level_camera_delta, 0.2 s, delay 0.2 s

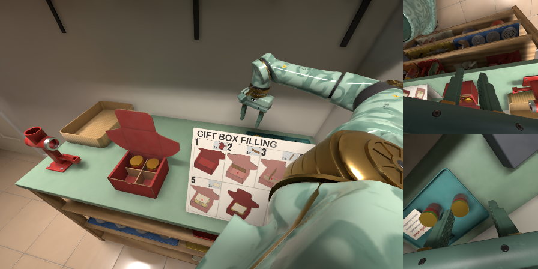R 198 394 525, -2 100 3, -76 -3 64, 57. L -509 344 31, 25 92 31, -75 -2 66, 24. Base. Head -48 42. Camera 581, 0 67 74, 100 0 0

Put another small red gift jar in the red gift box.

R556561512499503499500 L500500500 B500500500
